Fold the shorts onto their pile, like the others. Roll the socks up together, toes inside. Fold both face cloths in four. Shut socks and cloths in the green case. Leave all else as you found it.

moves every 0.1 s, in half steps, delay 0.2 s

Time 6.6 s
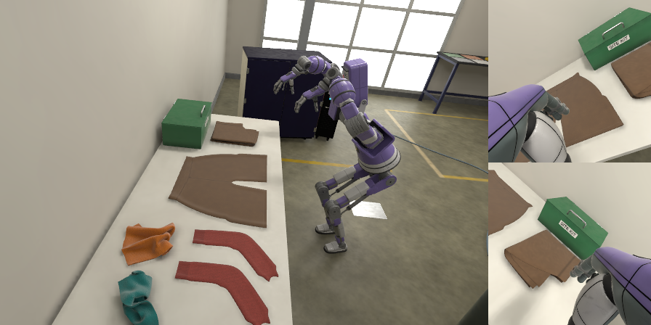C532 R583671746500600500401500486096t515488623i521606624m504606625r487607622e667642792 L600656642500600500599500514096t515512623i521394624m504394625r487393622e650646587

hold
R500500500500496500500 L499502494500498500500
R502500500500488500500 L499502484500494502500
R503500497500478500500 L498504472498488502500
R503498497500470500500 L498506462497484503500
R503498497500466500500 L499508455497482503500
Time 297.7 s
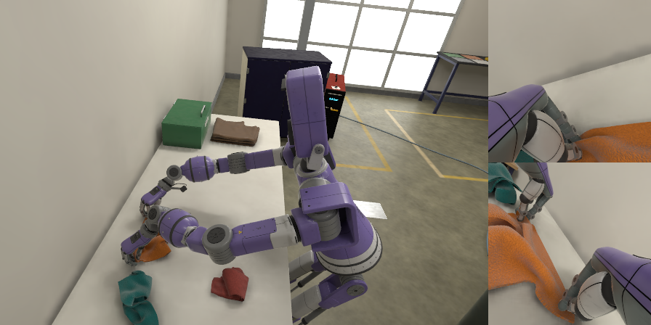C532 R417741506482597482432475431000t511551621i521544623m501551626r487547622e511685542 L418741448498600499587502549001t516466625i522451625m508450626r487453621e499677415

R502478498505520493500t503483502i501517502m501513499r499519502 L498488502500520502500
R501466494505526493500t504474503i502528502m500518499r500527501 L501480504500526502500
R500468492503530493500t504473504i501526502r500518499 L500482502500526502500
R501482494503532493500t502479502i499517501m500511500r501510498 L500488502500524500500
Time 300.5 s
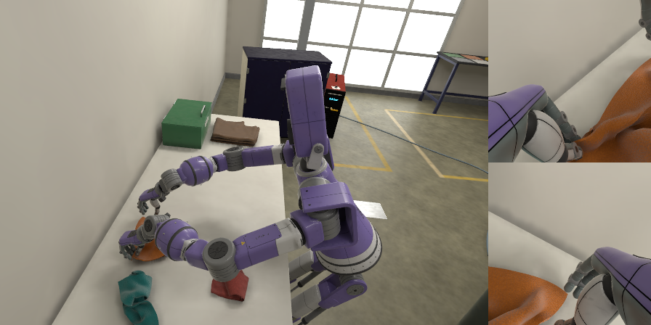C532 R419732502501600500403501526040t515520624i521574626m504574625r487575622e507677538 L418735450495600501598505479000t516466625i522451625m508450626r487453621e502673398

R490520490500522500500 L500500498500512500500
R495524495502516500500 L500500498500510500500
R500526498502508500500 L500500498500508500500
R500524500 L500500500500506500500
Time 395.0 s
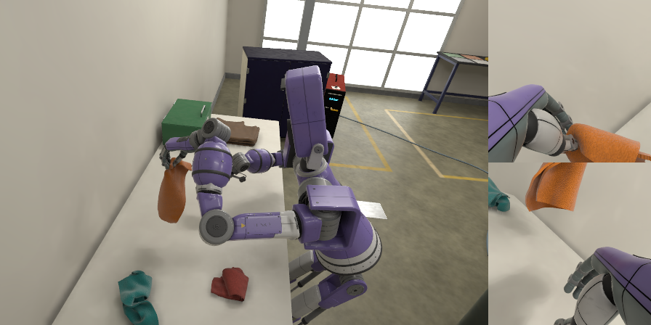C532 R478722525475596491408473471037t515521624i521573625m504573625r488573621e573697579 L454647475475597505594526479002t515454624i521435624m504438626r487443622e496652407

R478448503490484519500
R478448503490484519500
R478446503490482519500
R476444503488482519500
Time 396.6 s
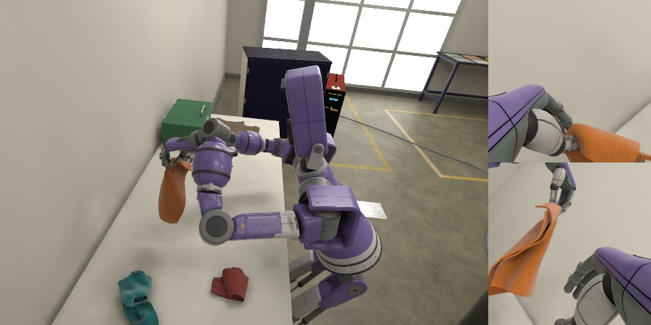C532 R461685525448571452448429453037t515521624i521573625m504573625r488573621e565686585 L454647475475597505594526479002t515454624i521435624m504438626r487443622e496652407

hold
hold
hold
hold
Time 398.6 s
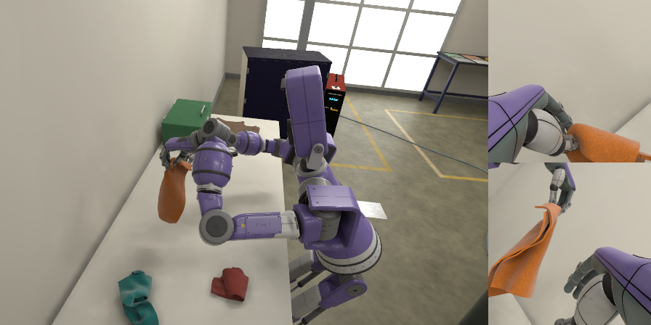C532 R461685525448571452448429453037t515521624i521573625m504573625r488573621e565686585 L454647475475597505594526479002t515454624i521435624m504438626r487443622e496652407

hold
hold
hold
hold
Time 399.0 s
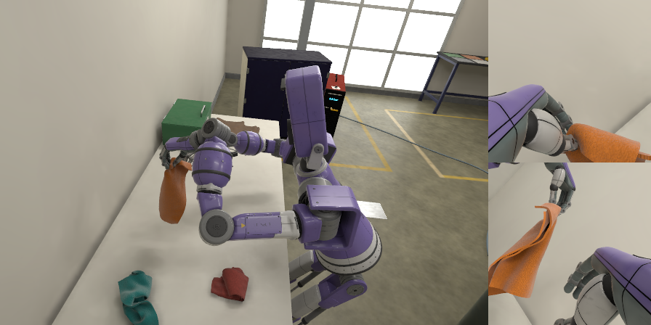C532 R461685525448571452448429453037t515521624i521573625m504573625r488573621e565686585 L454647475475597505594526479002t515454624i521435624m504438626r487443622e496652407

hold
hold
hold
hold
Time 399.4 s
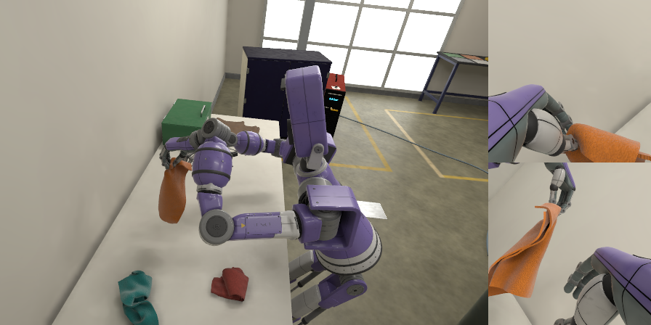C532 R461685525448571452448429453037t515521624i521573625m504573625r488573621e565686585 L454647475475597505594526479002t515454624i521435624m504438626r487443622e496652407

hold
hold
hold
hold
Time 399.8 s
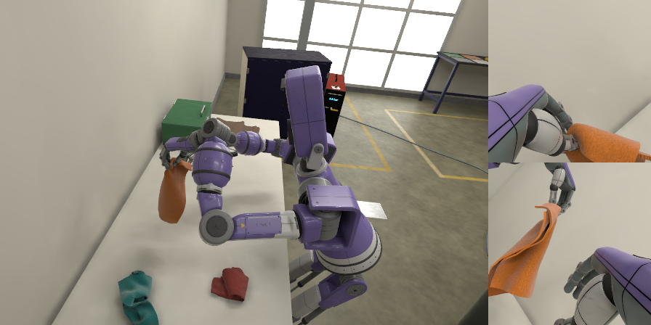C532 R461685525448571452448429453037t515521624i521573625m504573625r488573621e565686585 L454647475475597505594526479002t515454624i521435624m504438626r487443622e496652407

hold
hold
hold
hold
hold
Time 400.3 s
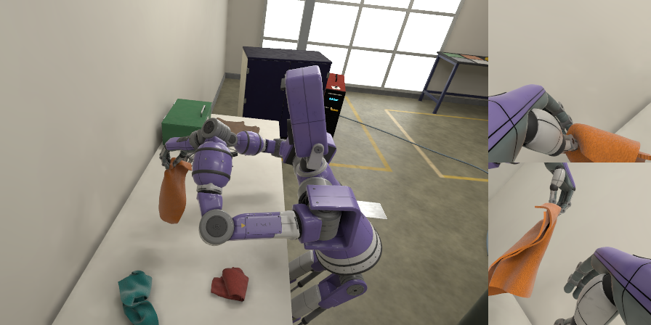C532 R461685525448571452448429453037t515521624i521573625m504573625r488573621e565686585 L454647475475597505594526479002t515454624i521435624m504438626r487443622e496652407

hold
hold
hold
hold
hold
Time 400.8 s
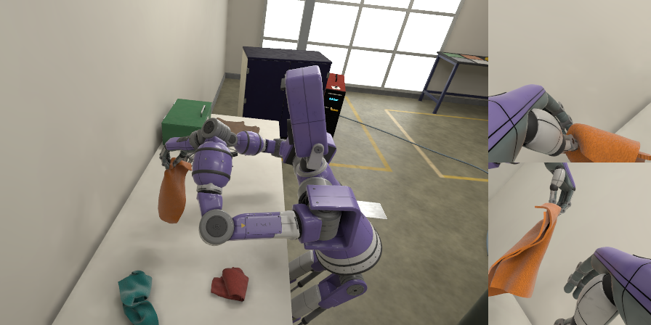C532 R461685525448571452448429453037t515521624i521573625m504573625r488573621e565686585 L454647475475597505594526479002t515454624i521435624m504438626r487443622e496652407

hold
hold
hold
hold
hold
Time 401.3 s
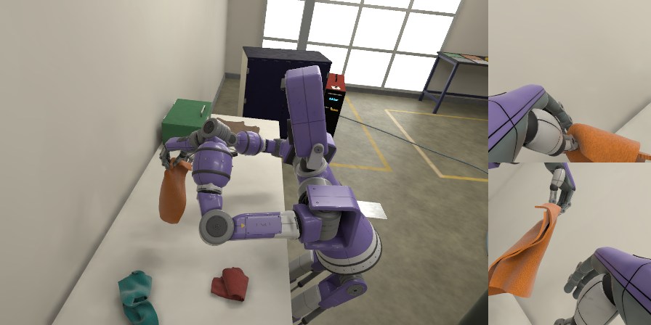C532 R461685525448571452448429453037t515521624i521573625m504573625r488573621e565686585 L454647475475597505594526479002t515454624i521435624m504438626r487443622e496652407

hold
R501510506505496497500 L511504502499506496500e502492489
R501520512509490494500 L525510503496510493500e504484479
R502532518514486491500 L537516502494514489500e505480474
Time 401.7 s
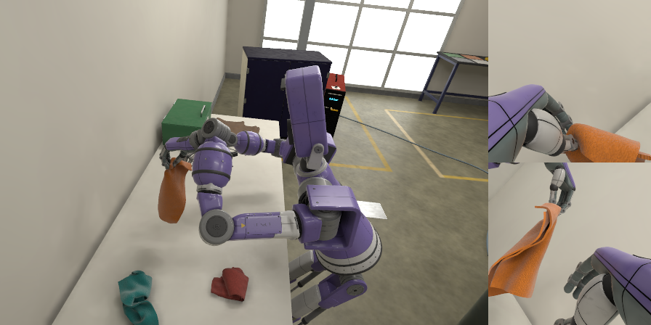C532 R461685525448571452448429452037t515521624i521573625m504573625r488573621e565686585 L454647475475597505594526479002t515454624i521435624m504438626r487443622e496652407

R500540520518484488500 L546520505493518485500e504484481
R501544524521482485500 L552522505492520483500e504482483
R501542524519480486500 L552522505492520483500e506476480
R503544524519480486500 L552522503492520481500e506476480
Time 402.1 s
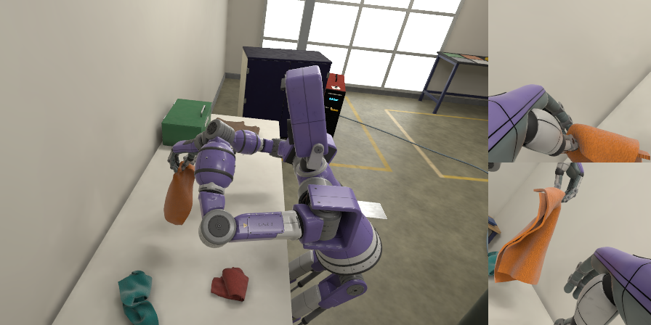C532 R462692529458579456448439440037t515521624i521573625m504573625r488573621e562686585 L463651476484599503593516467002t515454624i521436624m504438626r487443622e496649403

R503544522519480486500 L552522505492520481500e505482485
R503544522521482485500 L550522506492520483500e503490493
R501544524521482485500 L550522506492520483500e503490493
R501546524521482485500 L550522506492520483500e503488493
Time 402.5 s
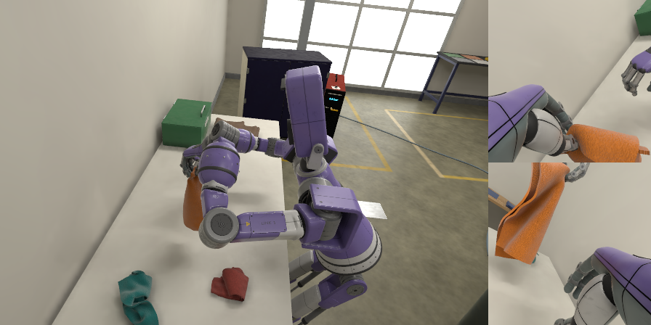C532 R463702534472589463453454425037t515521624i521573625m504573625r488573621e557685584 L474656477496600499589503454002t515454624i521436624m504438626r487443622e498644399

R501542522520482488500 L550522506492520483500e502492498
R502540518518484488500 L546520505492518483500
R502534518516486488500 L540518506493516485500
R501528514512488491500 L531514504496512489500
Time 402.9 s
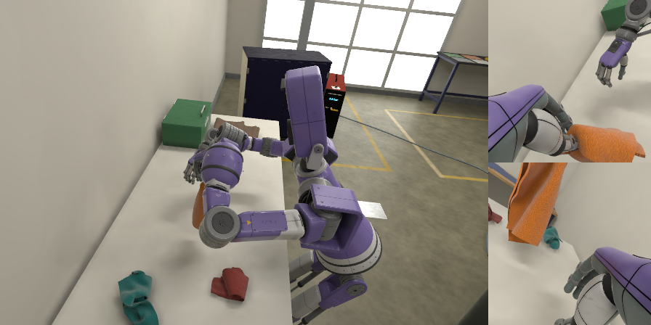C532 R464711539485595473460470414037t515521624i521573625m504573625r488573621e550685582 L485660477507600493581490442002t515454624i521436624m504438626r487443622e498642398

R500518510509492494500 L521510504496508493500
R501510504505496497500 L513506501
L504502501500502498500
hold
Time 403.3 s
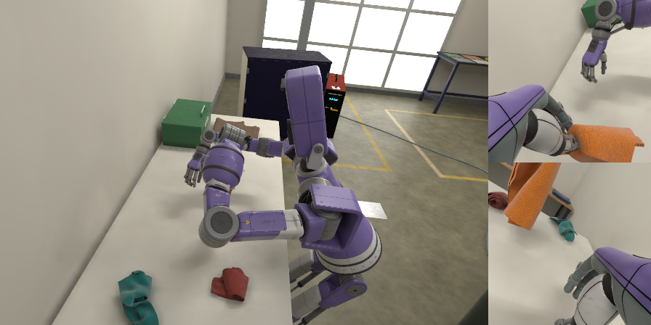C532 R464717542493598480465479409037t515521624i521573625m504573625r488573621e545684580 L491663478513599489575483436002t515454624i521436624m504438626r487443622e498643400

hold
hold
hold
hold
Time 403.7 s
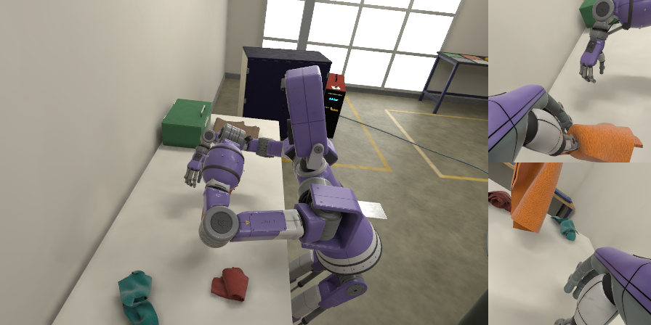C532 R464717542493598481465479408037t515521624i521573625m504573625r488573621e545684580 L491663478513598489575483436002t515454624i521436624m504438626r487443622e498644400

hold
L500510500500502500500
L498524502
L499538504500504500500
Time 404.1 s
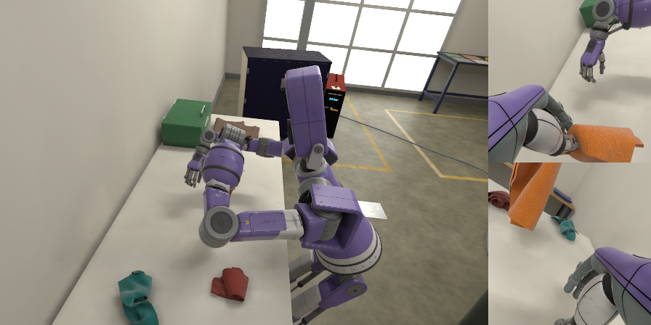C532 R464717542493598481465479408037t515521624i521573625m504573625r488573621e545684580 L491663478513598489575483436002t515454624i521436624m504438626r487443622e498644400

L495544507500506500500
L486544509
L473538510
L463530510
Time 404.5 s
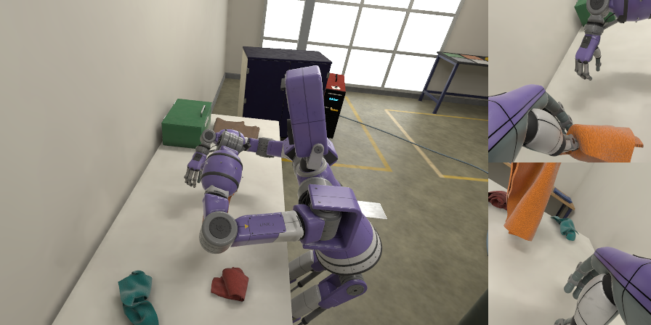C532 R464717542493598481465479409037t515521624i521573625m504573625r488573621e545684580 L490671479513598488572483433002t515454624i521436624m504439626r487443622e497648399

L459524507
L458526505
L460528504500500502500
L460532504
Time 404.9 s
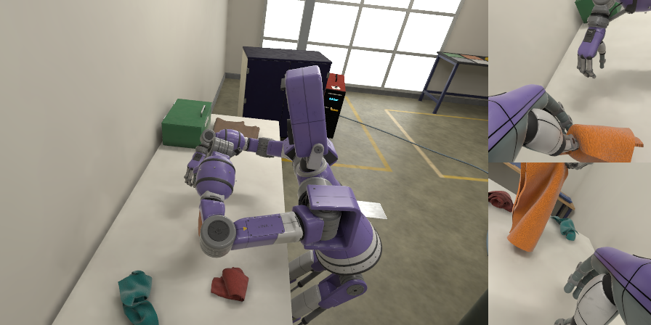C532 R464717542493598481465479409037t515521624i521573625m504573625r488573621e545684580 L483677481513598488572482433002t515454624i521436624m504439626r487443622e497653400

L462532504503500503500
L462534502
L464534502
L464534502502500502500
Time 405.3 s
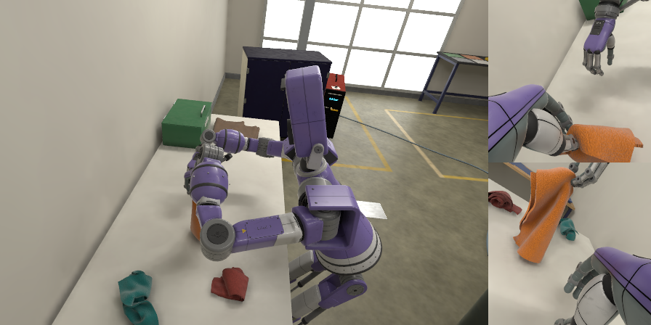C532 R464717542493598481465479409037t515521624i521573625m504573625r488573621e545684580 L474684482512599489572484433002t515454624i521436624m504438626r487443622e497656400

L464536504
L464538502503500503500
L466536503e502512500
L465536501503500503500
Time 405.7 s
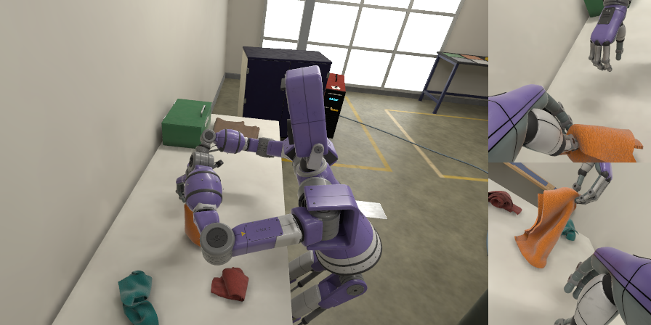C532 R464717542493598481465479409037t515521624i521573625m504573625r488573621e545684580 L467691482511599490573485433002t515454624i521436624m504438626r487443622e498661401

L464536504503500503500
L466536503503500503500
L468536503503500503500
L468536503503500503500
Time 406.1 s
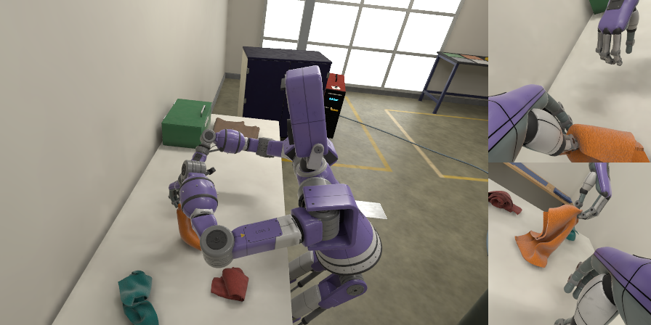C532 R464717542493598481465479408037t515521624i521573625m504573625r488573621e545684580 L459699483509599492573488433002t515454624i521436624m504438626r487443622e498664401

L468538503503500503500
L466538503503500503500
L466538503503500503500
L468536503503500503500
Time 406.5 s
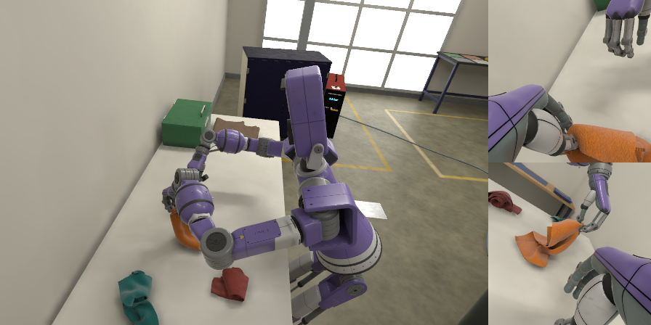C532 R464717542493598481465479408037t515521624i521573625m504573625r488573621e545684580 L452707483507600494573491432002t515454624i521436624m504438626r487443622e499668403

L468536503505500505500
L466538503
L466538503503500503500
L468536503503500505500
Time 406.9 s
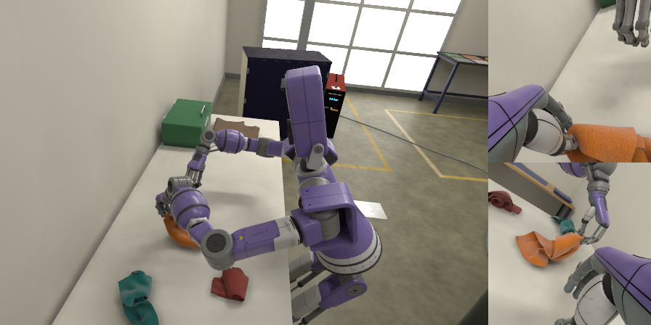C532 R464717542493598481465479408037t515521624i521573625m504573625r488573621e545684580 L445715484505600496573494432002t515454624i521436624m504438626r487443622e499672405

L468538503503500505500
L465536501503500503500
L466538503505500503500
L466536503505500505500
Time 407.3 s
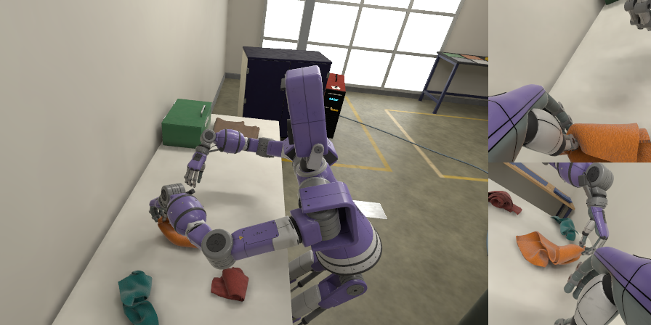C532 R464717542493598481465479408037t515521624i521573625m504573625r488573621e545684580 L438723485502600498573497432002t515454624i521436624m504438626r487443622e500675409

L466536503506500507500
L470530502
L474530503503500505500
L478522503503500505500
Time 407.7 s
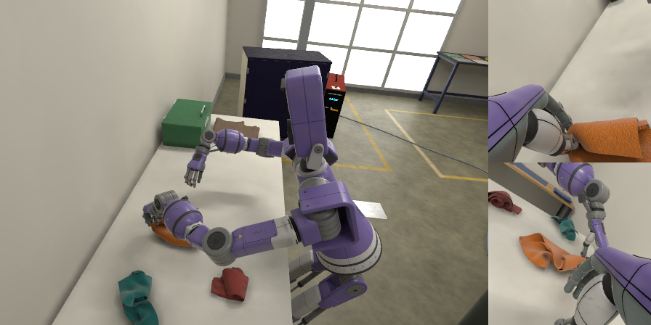C532 R464717542493598481465479408037t515521624i521573625m504573625r488573621e545684580 L431730485499600501573502432002t515453624i521436624m504438626r487443622e500678414

L486514501
L492506500503500503500
hold
hold
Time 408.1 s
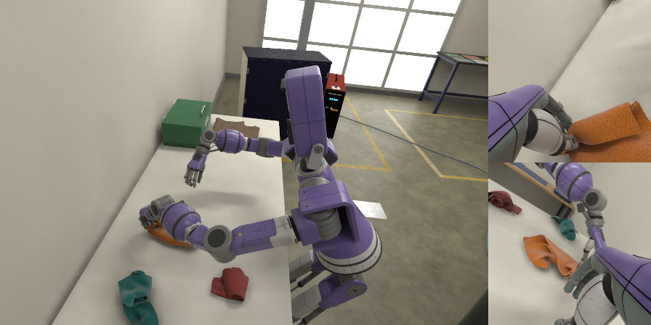C532 R464717542493598481465479408037t515521624i521573625m504573625r488573621e545684580 L427734486496600503573505432002t515453624i521436624m504438627r487443622e501680418

hold
hold
L500504500t504466481i500518494
L500510502t503477488i500513496m500509495r500497500
Lt500503498i500501499m500498498r500490500
